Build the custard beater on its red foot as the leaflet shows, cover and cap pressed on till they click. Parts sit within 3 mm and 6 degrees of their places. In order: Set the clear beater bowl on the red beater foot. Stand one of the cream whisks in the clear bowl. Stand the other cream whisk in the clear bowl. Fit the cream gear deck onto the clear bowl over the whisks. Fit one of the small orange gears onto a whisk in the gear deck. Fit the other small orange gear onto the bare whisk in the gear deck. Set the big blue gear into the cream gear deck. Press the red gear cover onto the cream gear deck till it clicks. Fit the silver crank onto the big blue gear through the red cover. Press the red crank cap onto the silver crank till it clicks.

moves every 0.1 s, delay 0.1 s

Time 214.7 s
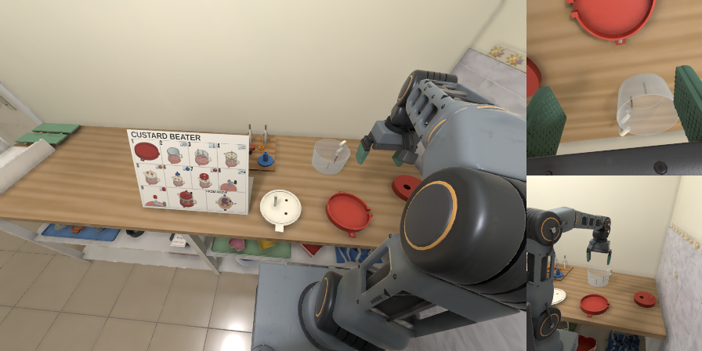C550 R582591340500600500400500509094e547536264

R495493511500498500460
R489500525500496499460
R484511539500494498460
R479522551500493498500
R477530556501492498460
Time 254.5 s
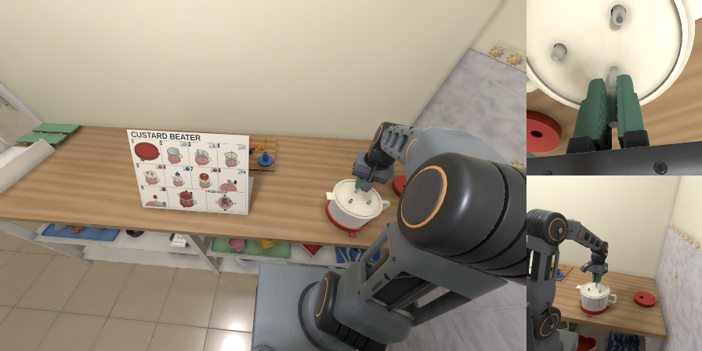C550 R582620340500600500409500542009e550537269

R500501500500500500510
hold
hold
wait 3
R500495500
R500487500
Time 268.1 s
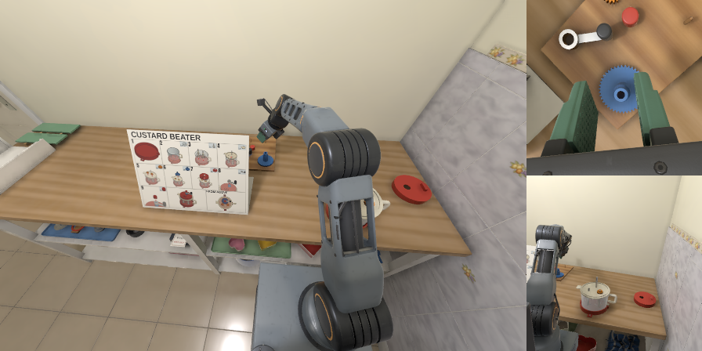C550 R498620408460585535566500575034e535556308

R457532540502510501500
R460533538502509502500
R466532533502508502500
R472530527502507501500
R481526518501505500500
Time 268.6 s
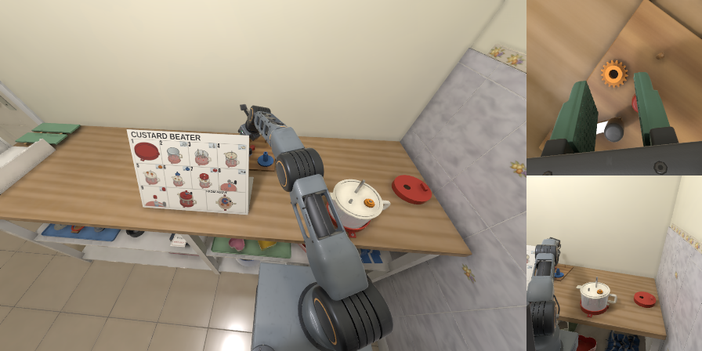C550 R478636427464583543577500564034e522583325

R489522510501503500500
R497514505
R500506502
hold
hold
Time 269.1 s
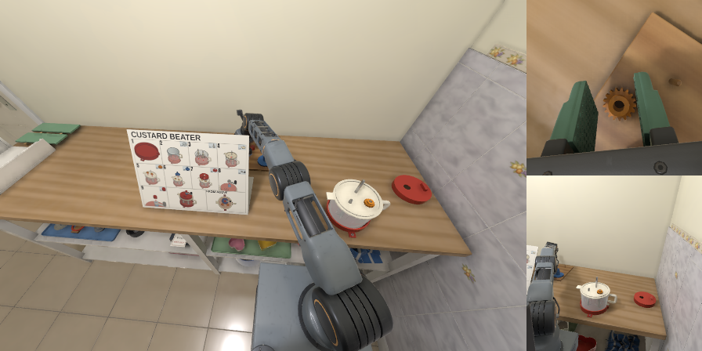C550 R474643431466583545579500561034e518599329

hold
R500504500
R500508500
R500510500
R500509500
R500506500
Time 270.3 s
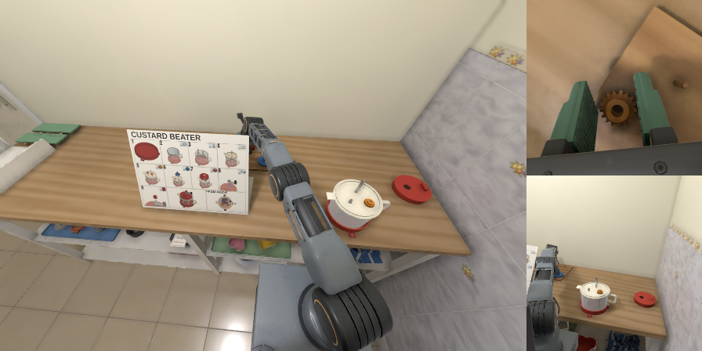C550 R473647431466583545579500561034e518600329

hold
hold
hold
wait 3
R501492500
R502482499
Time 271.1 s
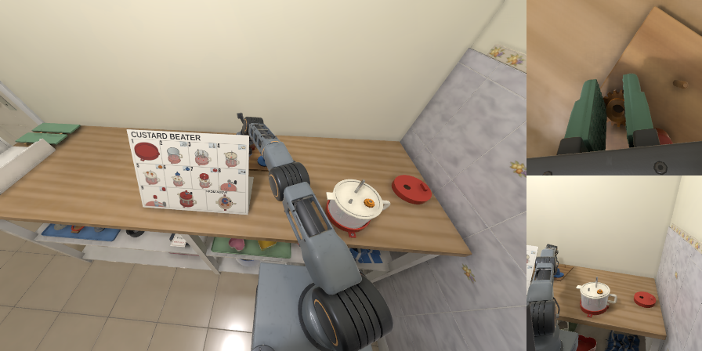C550 R473647431466583545579500561018e518600329

R507473494500499500500
R513470487
R520470480500498500500
R525474475
R530477469499497500500
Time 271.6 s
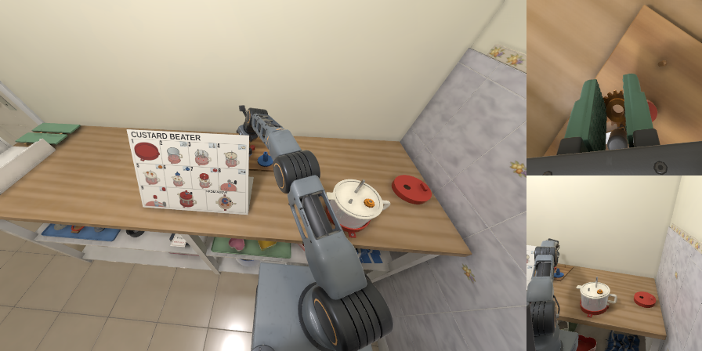C550 R479635426465582545578499562018e522582324

R535478464499496500500
R541479459499496500500
R545481455499496499500
R547482452499495499500
R548484451499494500500
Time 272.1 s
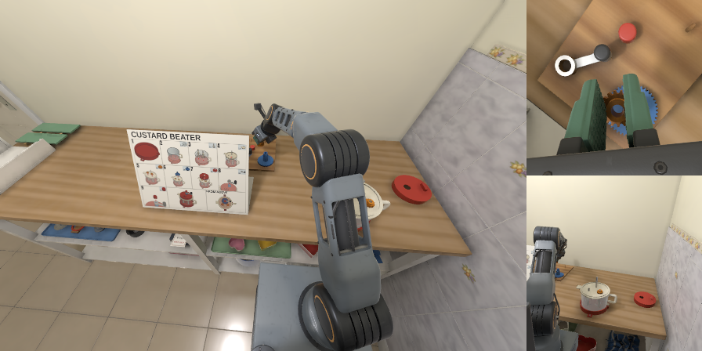C550 R498623407463582543574499567018e533556307

R549486451499494500500
R550487450499495500500
R550488450499495500500
R549490450499495500500
R550492451499495500500
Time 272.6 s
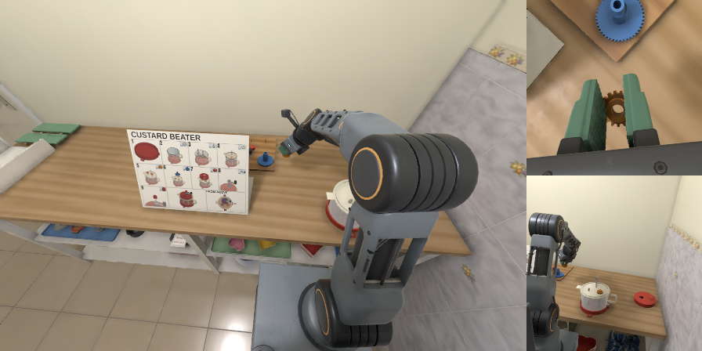C550 R523616380459582539568499573018e544541284

R550493450499495500500
R550495450499494499500
R550496450499494499500
R550498450499495500500
R550500451499495500500
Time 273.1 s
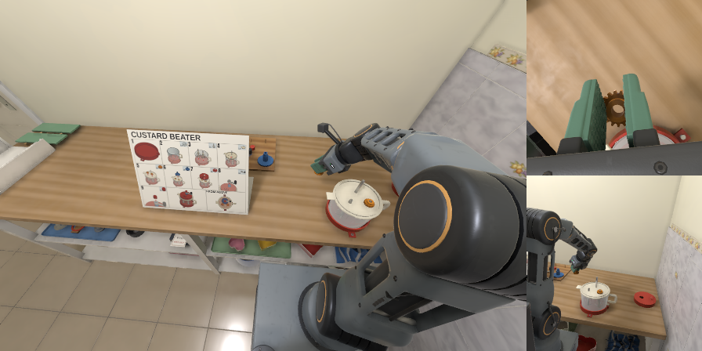C550 R549613353456583535561499579018e546536264

R545504456499495500500
R538508463499496500500
R524512476499497500500
R512513489
R505509497
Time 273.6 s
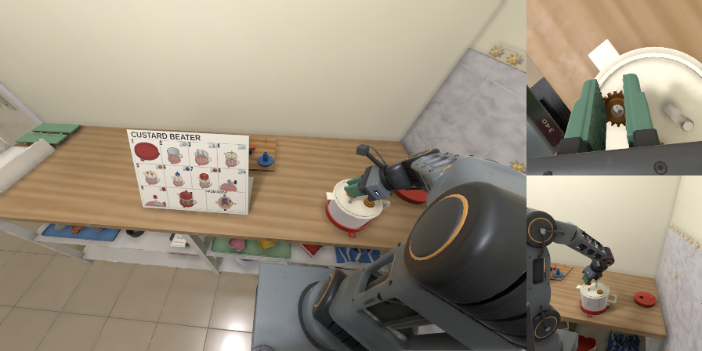C550 R569616332453582531555500583018e545536259

hold
hold
hold
hold
R500501500500500499500
R499502500
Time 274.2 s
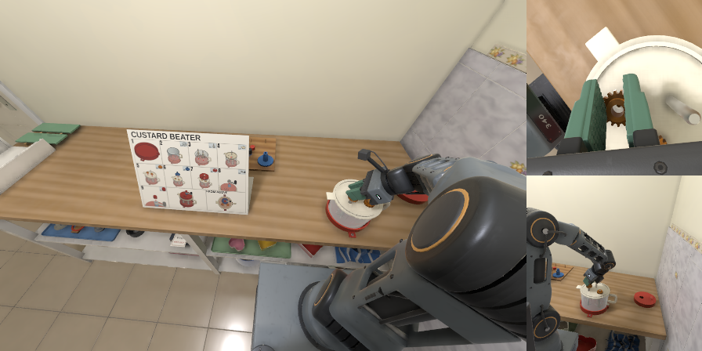C550 R571618332453583531555500584018e546536260

R499504500
R500505500
R500506500
R500506500
R500506500
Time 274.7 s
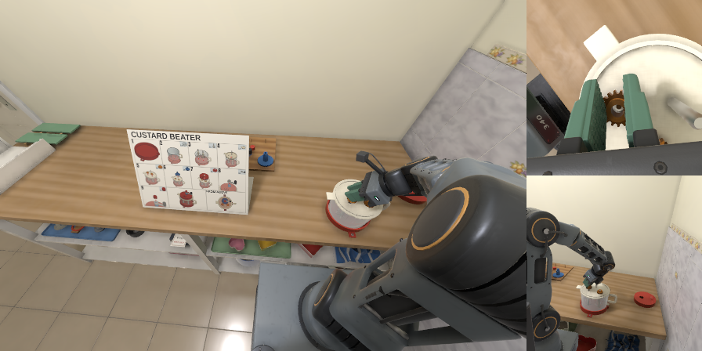C550 R570620332454583531555500584018e547536260

R500506500
R500506500
R500506500
R500505500
R500504500
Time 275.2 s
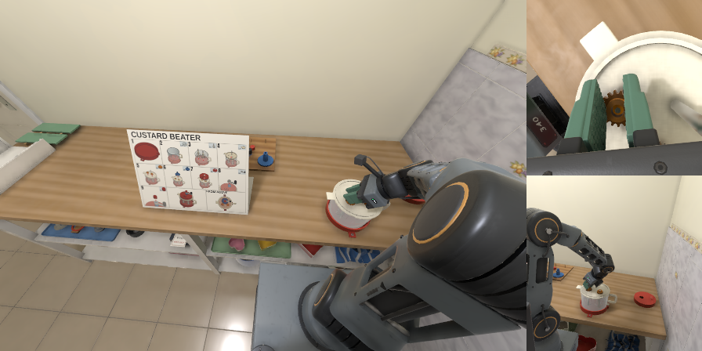C550 R570623332454583531555500584018e548536262

hold
hold
hold
R500501500499500500511
hold
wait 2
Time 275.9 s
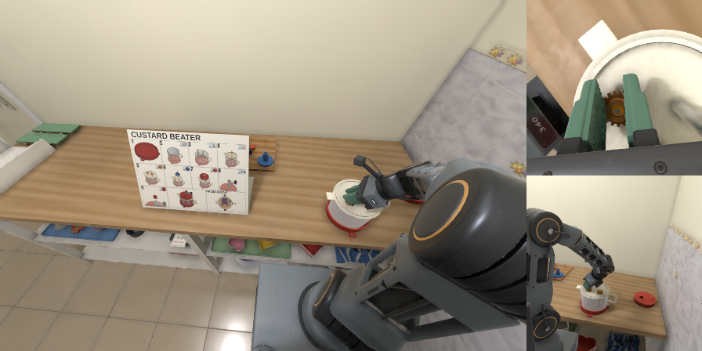C550 R570624332453583530555500584018e549536262

R500501500
hold
R500496500
R500488501
R497478504501498499510
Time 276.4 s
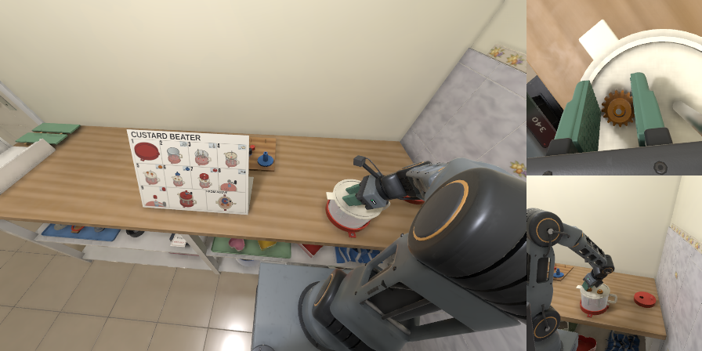C550 R570624332453583530555501584029e548536262

R492470508500496498500
R484469516498491497500
R475473525497486495500
R467482534497481493500
R461490539497478491500
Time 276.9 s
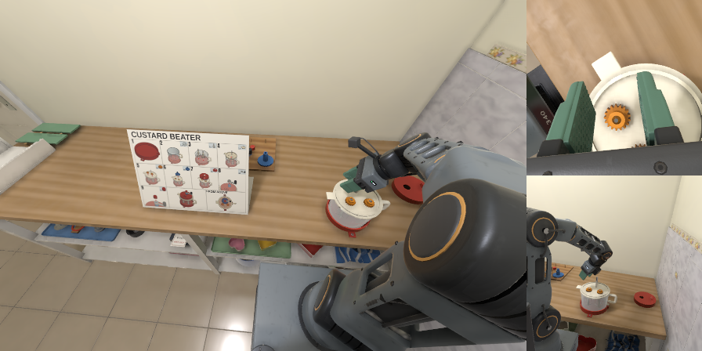C550 R564610338455586522544500590039e546536260

R457499543497476490500
R456505544498476490500
R456510545500475490500
R457513545501475490500
R458516544501476490500
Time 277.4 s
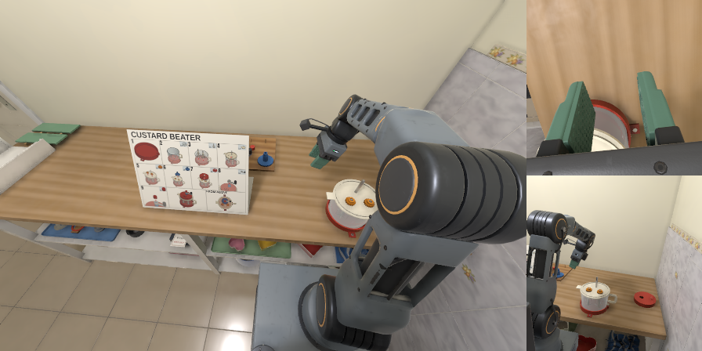C550 R542609360467594501502500600039e547540280

R458519545502476490500
R459522544503476490500
R460524544504477491500
R461526544505477492500
R461528544506477492500
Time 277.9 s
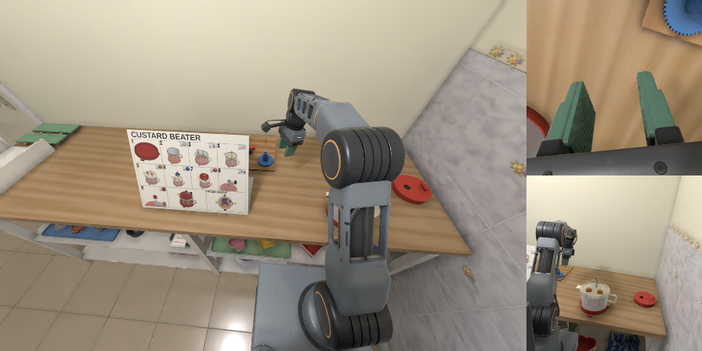C550 R521619384486599493460501592039e538553305

R465530539506480493500
R471531533505483494500
R481527522504488497500
R491521512503494499500
R498513505502498500500
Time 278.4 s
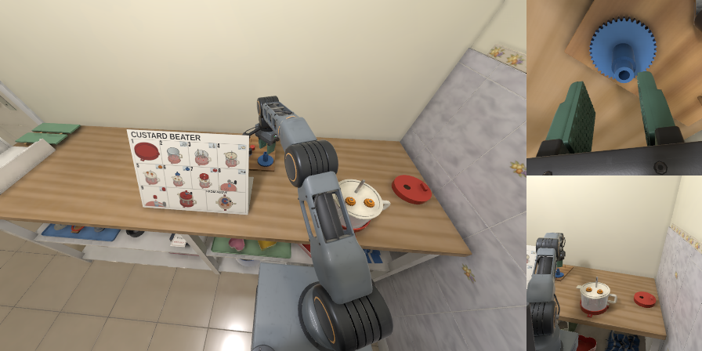C550 R504633402500600499432501574039e526574321

hold
hold
R501500500500500500500
hold
R500503500
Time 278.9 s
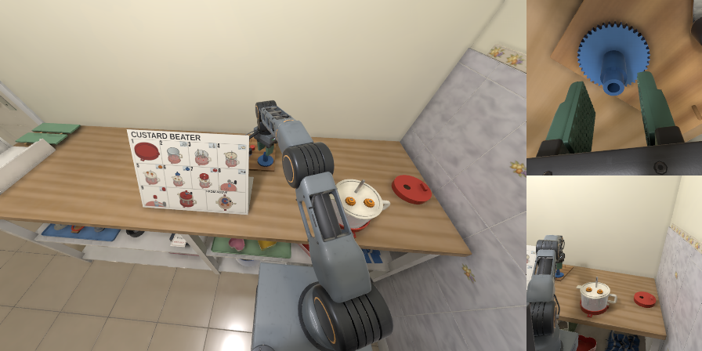C550 R503637403500600500431500572039e525576322

R500507500
R500514500
R501522500
R501524499
R500519499
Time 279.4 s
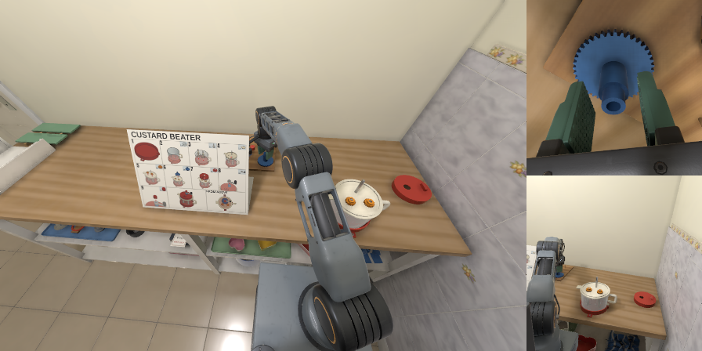C550 R504644403500600500431500572039e525577323

R500510500
hold
hold
R500500500500500500461
hold
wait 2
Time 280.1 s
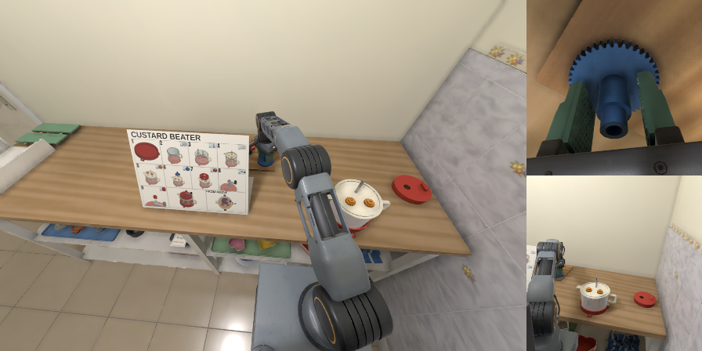C550 R503648403500600500431500572039e525579324

hold
hold
hold
hold
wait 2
R500491500
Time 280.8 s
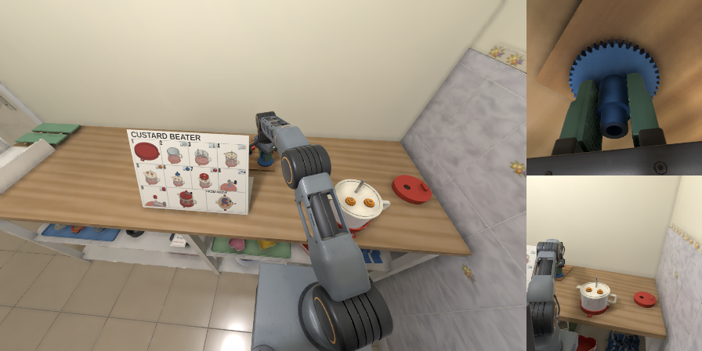C550 R503648403500600500431500572024e525579324

R502481499
R509467493500502500500
R519458485500505500500
R531454476500507500500
R540457468500509500500
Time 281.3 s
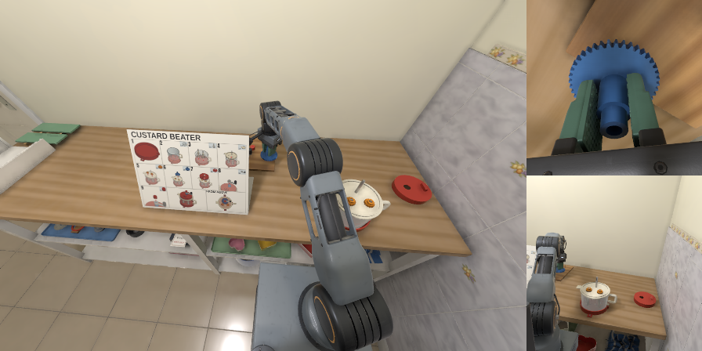C550 R509633399500600501434499575024e528571319

R547461463499511500500
R550466461499511500500
R552470460499511499500
R552473458499512499500
R553475457499513500500
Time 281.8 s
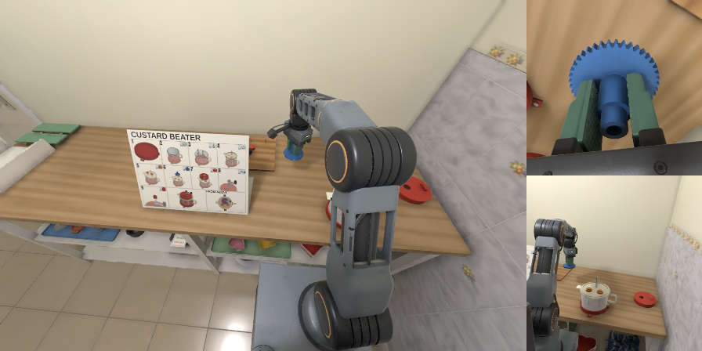C550 R534615379500600501450499586024e539549299

R554477457499512500500
R554480458499512499500
R555482457499513499500
R555485457499513500500
R555489457500512500500
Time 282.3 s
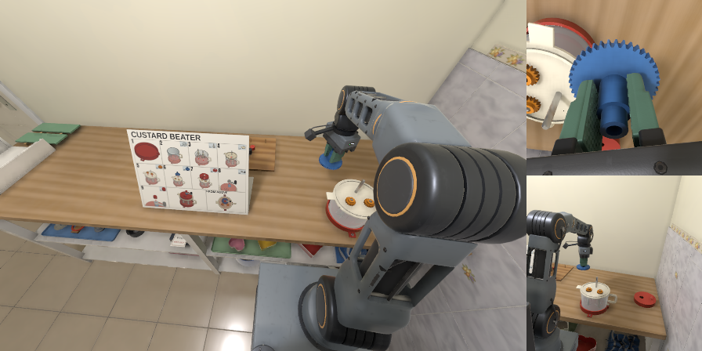C550 R562604356500600501471499596024e547539277

R549495462500511499500
R540501468499509499500
R526508480499506499500
R513511490
R505508497
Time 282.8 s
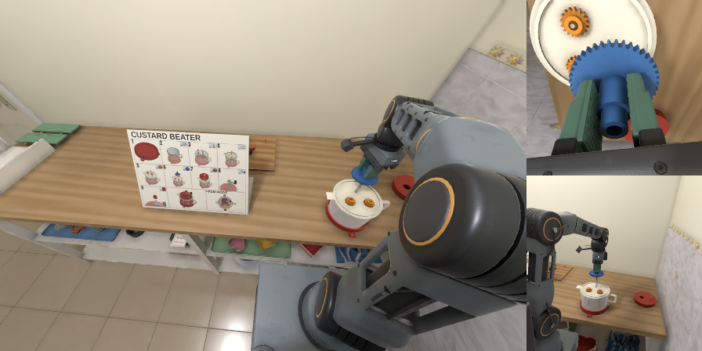C550 R581604340500600501486499599024e547537265

hold
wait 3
R500501500
R500502499
R500504499
R500505500
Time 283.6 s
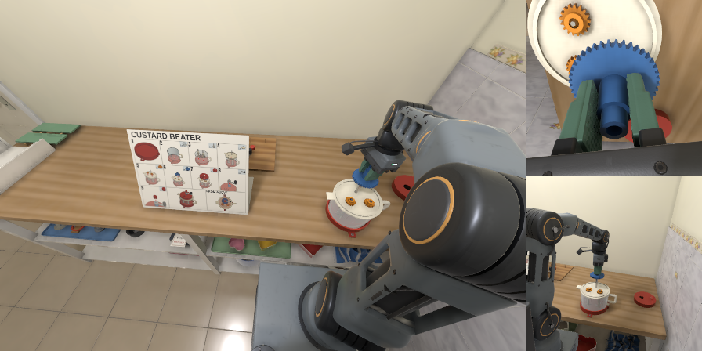C550 R582606340500600500486500599024e548537265

R500505500
R500505500
R500506500
R500506500
R500506500
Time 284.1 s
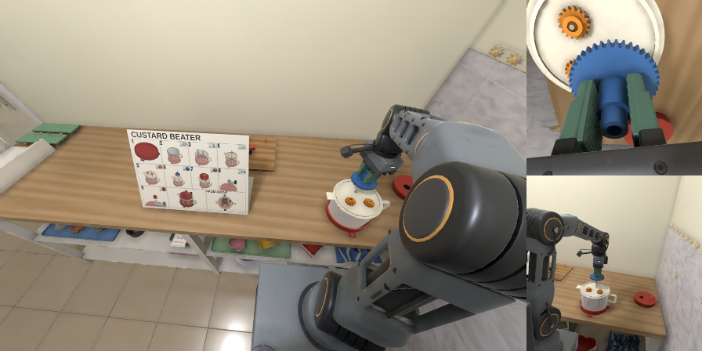C550 R582609340500600500486500599024e548537266

R500505500
R500506500
R500506500
R500506500
R500505500
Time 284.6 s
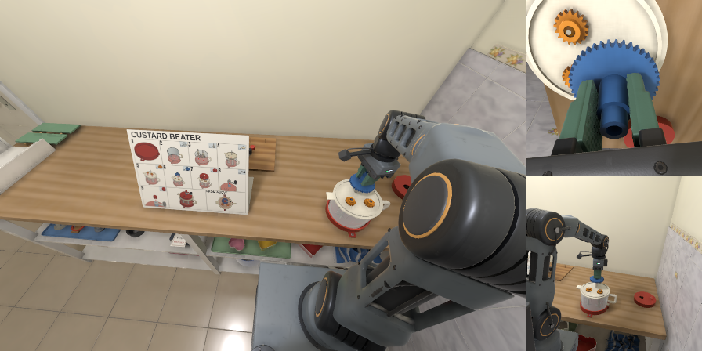C550 R582612340500600500486500599024e548537267

R500505500
R500505500
R500506500
R500506500
R500506500
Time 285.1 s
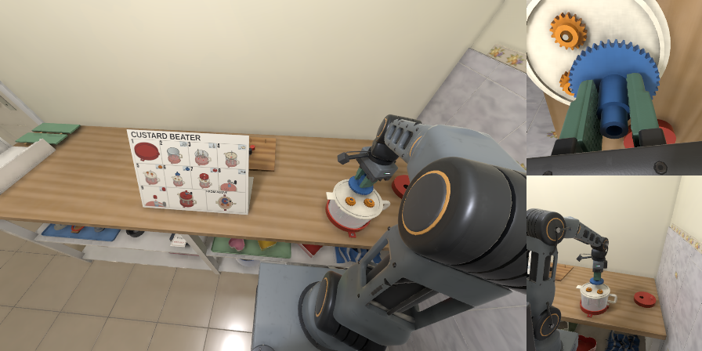C550 R582615340500600500486500599024e549537268

R500506500
R500506500
R500505500
R500505500
R500505500
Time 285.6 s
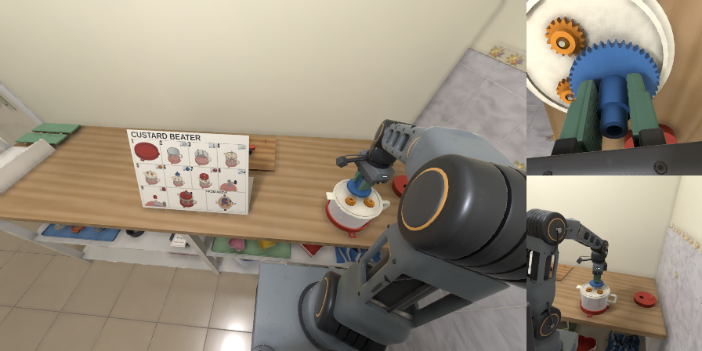C550 R582618340500600500486500599024e549537269

R500506500
R500506500
R500506499
R500505500
R500505500
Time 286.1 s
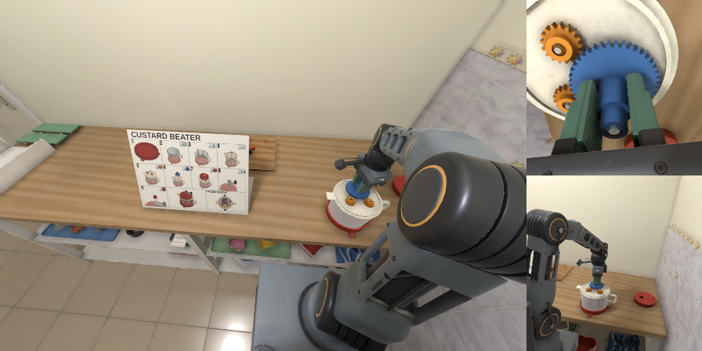C550 R582621340500600500486500599024e550537270

R500506500
R500505500
R500504500
hold
hold
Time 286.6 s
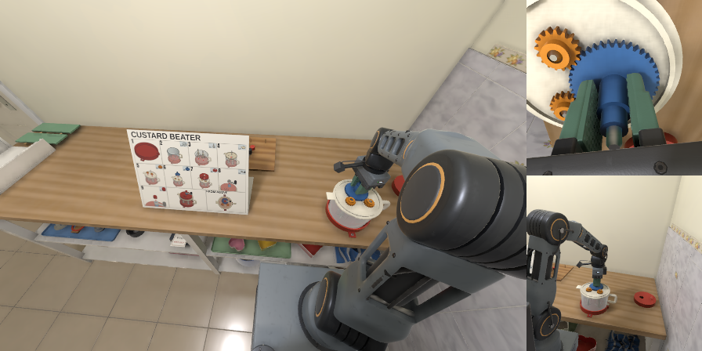C550 R582624340500600500486500599024e550538271

R500500500
hold
hold
hold
R500500500500500500510
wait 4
R500493500
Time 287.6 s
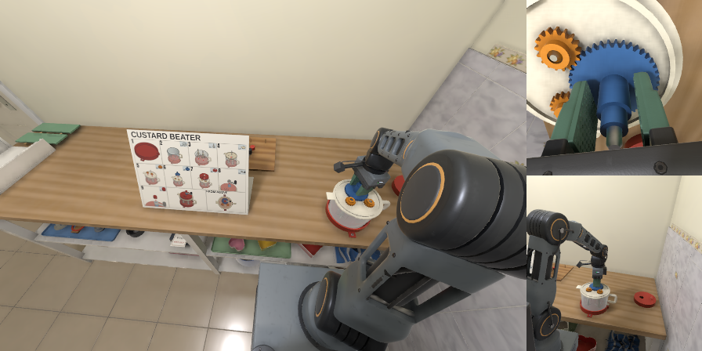C550 R582624340500600500486500599034e550538271

R500484500
R503472501
R506465502500500499515
R517468504500501498500
R530477507500503498500
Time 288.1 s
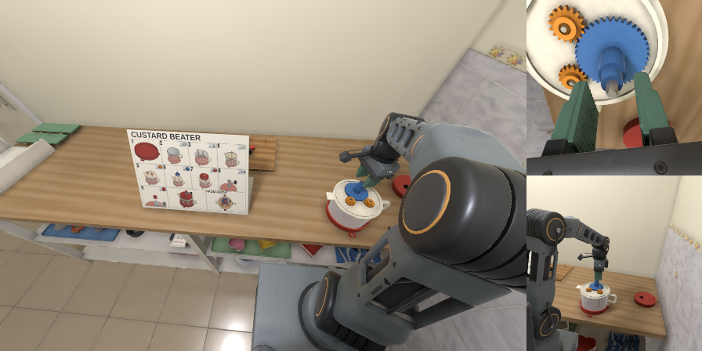C550 R584612340501600501486500599034e549537268

R548490511500504497500
R561500514500505495500
R568510515501505494500
R568517515501505494500
R568522515500505493500
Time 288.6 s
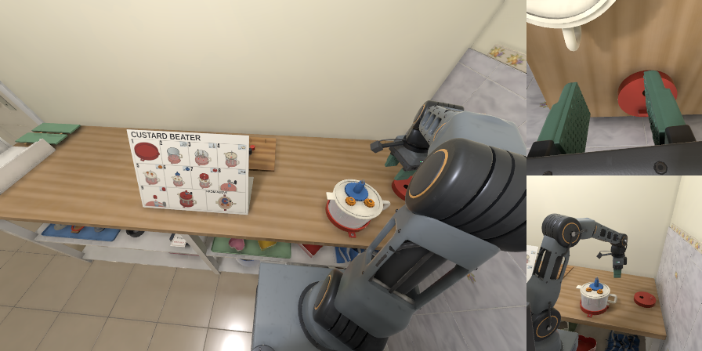C550 R612610346508600501494500600049e558540278

R567525515500505493500
R566528515501505494500
R565529514501505494500
R564533514500505494500
R562536514500505493500
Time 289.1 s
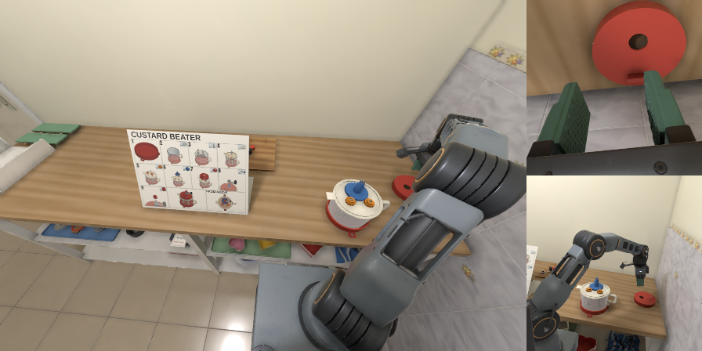C550 R647623354518598499504500600049e578555293

R556537513500504494500
R547536511500503495500
R531532507500503496500
R515524504
R504512501
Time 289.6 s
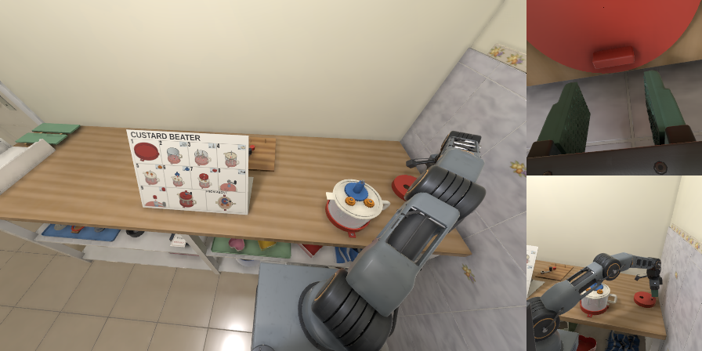C550 R670641359525597497510500599049e595579304

R501505500
hold
hold
R499502501
R500505501
R500510500
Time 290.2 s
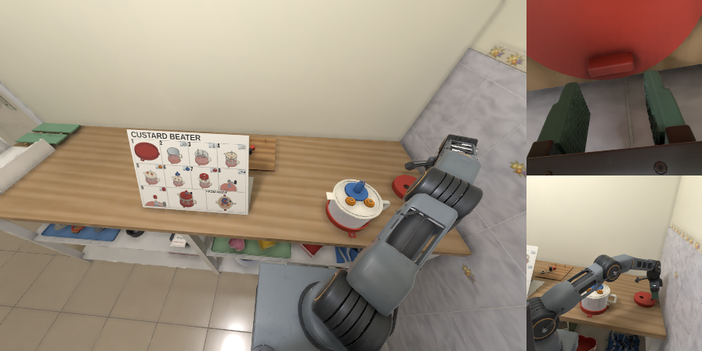C550 R671643359526596497510500599049e596581304

R500512500
R499511500
R499507501
R500503500
hold
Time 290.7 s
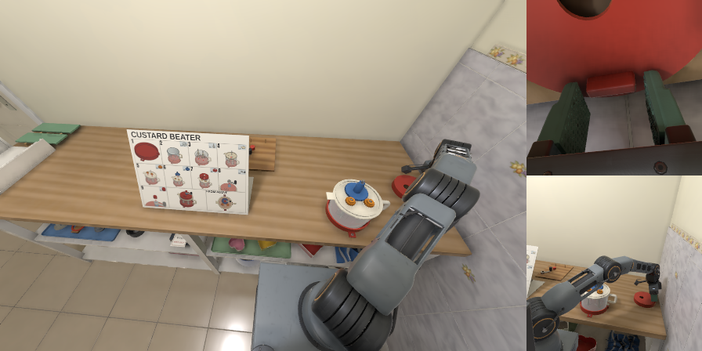C550 R671648359526596497510500599049e596583305

R500500500500500500460
R500500500500500500460
R500500500500500500460
hold
hold
R500500500500500500460
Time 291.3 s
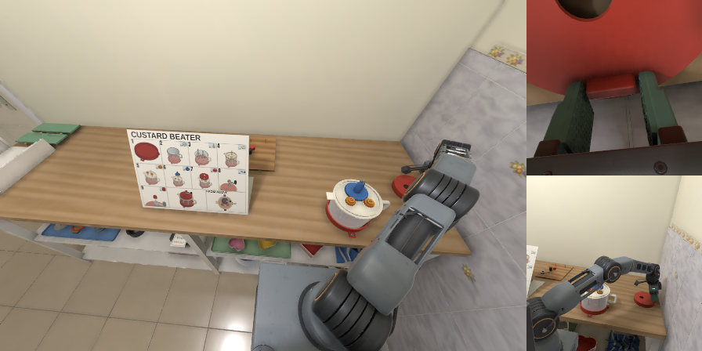C550 R671648359526596497510500599037e597583305

R500500500500500500490
R500500500500500500490
R500500500500500500490
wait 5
R500491500
R498481499500501500500
R490466496500505500500
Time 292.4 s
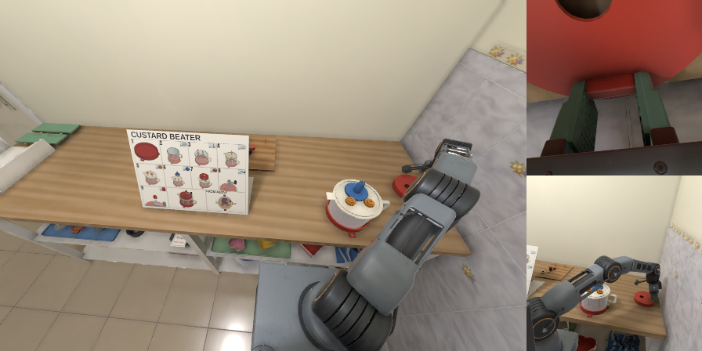C550 R671646359526596497510500599035e596583305

R479455491500511500500
R465451485500517500500
R455453480500522500500
R448457477499526501500
R445462476499528501500
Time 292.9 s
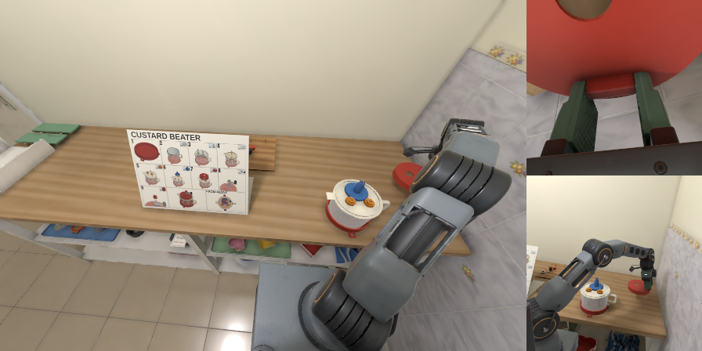C550 R655623352525596491537499593035e586563299

R442465475499529501500
R440467474500529501500
R439471473500530501500
R438474473499531501500
R436476473499532501500
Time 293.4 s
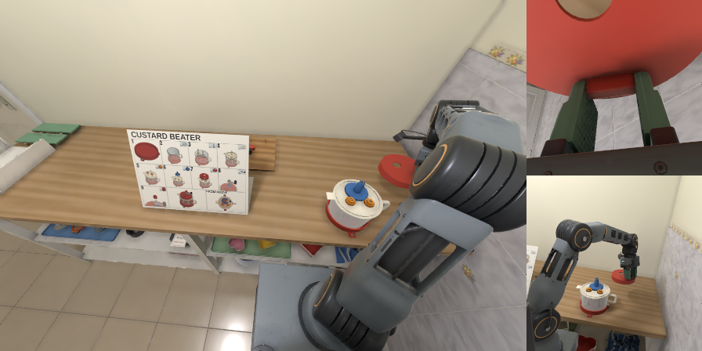C550 R624606339517597480579499561035e566545285

R436479473500532501500
R435484473500532501500
R435489473500532501500
R444497477499528501500
R456507482499522501500
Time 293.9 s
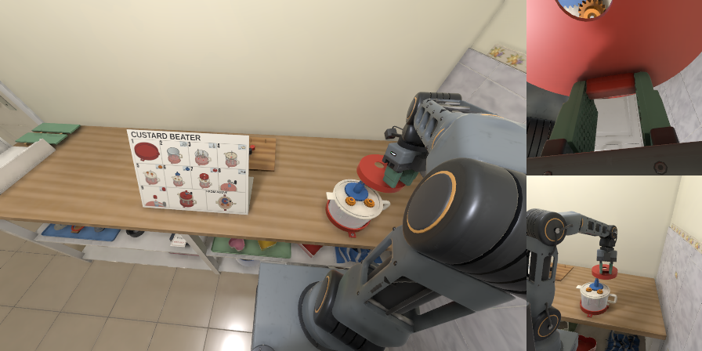C550 R591598325504597475600499509035e550537267

R473519489500514501500
R486527494500507501500
R495527498
R499522500500501500500
R500513500
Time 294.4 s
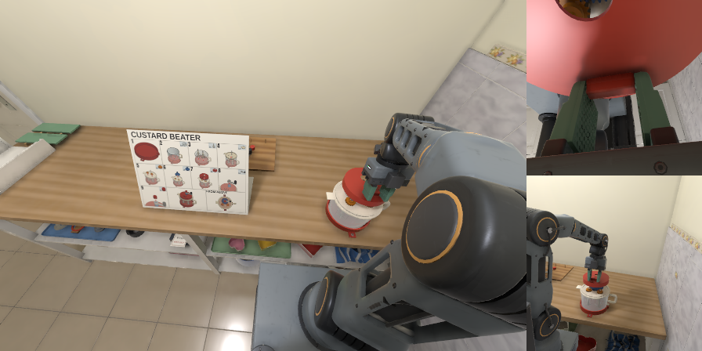C550 R580609321498597474600500492035e546536261

hold
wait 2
R500500500
R500501500
R499503500500501501500
R499505500
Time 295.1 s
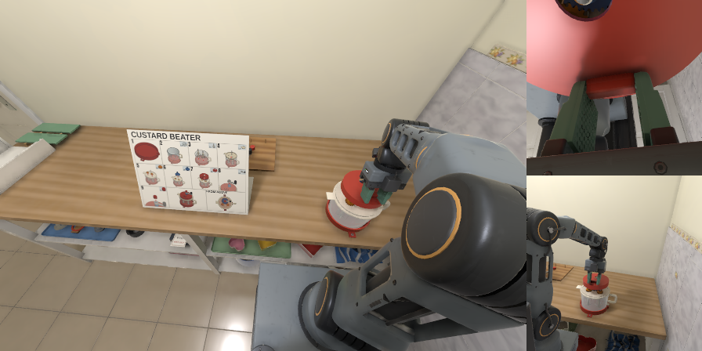C550 R580611321498597475600500491035e546536262

R500506500500500500500
R500506500
R500505500
R500505500
R501506500
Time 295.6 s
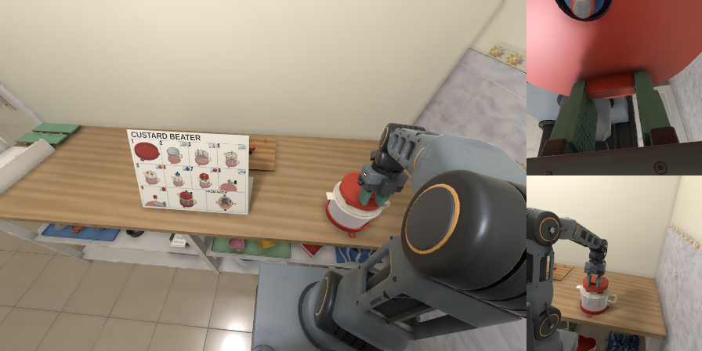C550 R580614321498597474600500491035e547536263

R500506500
R500506500
R500506500
R500505500
R500505500
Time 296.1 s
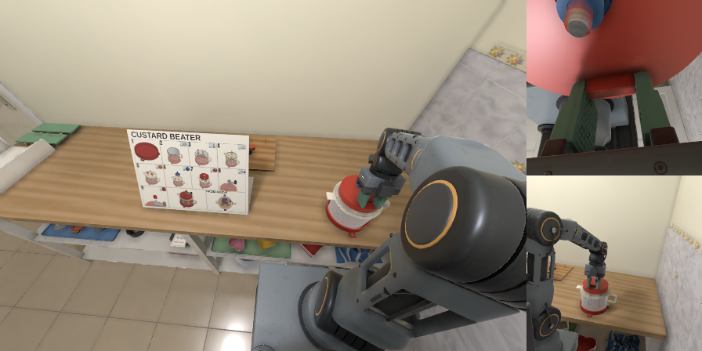C550 R580618321497597474600500491035e547536264

R500505500
R500506500
R500505500
R500504500
R500503500
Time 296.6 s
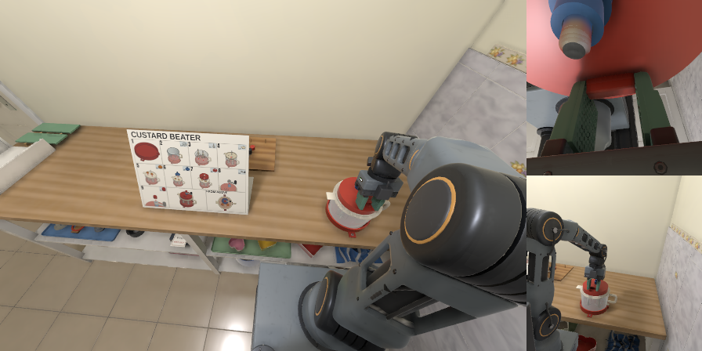C550 R580621321498597474600500491035e548537265

R500502500
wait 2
R500504500498500500500
R500507500497500500500
R500509500496500501500
R500510500495500501500
